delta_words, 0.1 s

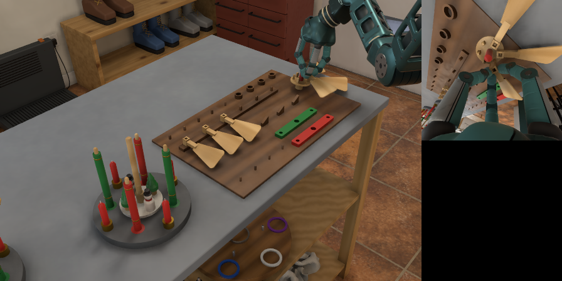R 241 614 1118, -22 97 -9, 79 13 -60, 6, tips 0 -6 153, 18 11 151, -6 3 153. Base. Camera 690, -3 60 80, 100 5 0

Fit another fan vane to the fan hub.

R left 1 down 1 tipaway 0 open 3t500520488i480488489m524486482 B500500500
